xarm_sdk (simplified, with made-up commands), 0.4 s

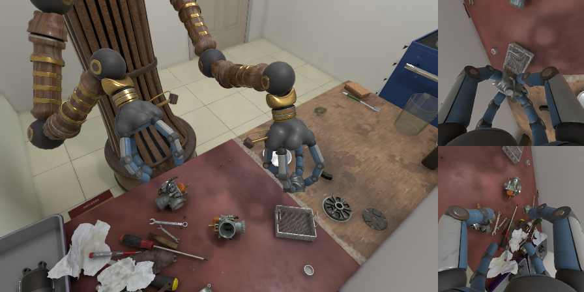R 690 -312 190, 70 -8 -71, 22 -92 32, 106, tips 0 -63 179, 63 0 179, 0 63 179, -62 0 179. L 967 -68 151, 55 -19 -82, -82 -31 -48, 42, tips 0 30 175, 39 0 177, -1 -32 174, -28 -1 174. Camera 1069 -501 711, -45 50 -74, 72 70 3
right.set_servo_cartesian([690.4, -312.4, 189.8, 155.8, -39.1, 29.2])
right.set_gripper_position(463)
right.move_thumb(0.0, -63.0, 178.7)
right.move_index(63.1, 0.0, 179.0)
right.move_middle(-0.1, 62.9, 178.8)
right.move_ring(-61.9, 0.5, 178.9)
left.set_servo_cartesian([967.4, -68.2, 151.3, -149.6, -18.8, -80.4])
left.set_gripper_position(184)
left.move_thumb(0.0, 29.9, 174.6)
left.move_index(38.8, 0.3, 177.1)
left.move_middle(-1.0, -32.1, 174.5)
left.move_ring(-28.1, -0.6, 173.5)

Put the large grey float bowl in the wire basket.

right.set_servo_cartesian([690.5, -312.5, 189.4, 155.8, -39.1, 29.2])
right.set_gripper_position(465)
right.move_thumb(0.0, -63.4, 179.3)
right.move_index(62.8, 0.0, 178.9)
right.move_middle(-0.2, 62.9, 178.9)
right.move_ring(-62.2, 0.4, 179.0)
left.set_servo_cartesian([1007.0, -81.6, 135.6, -149.8, -19.2, -80.3])
left.set_gripper_position(119)
left.move_thumb(0.0, 16.9, 168.3)
left.move_index(2.9, -7.6, 157.1)
left.move_middle(6.0, -4.0, 158.5)
left.move_ring(-7.2, -1.7, 162.0)
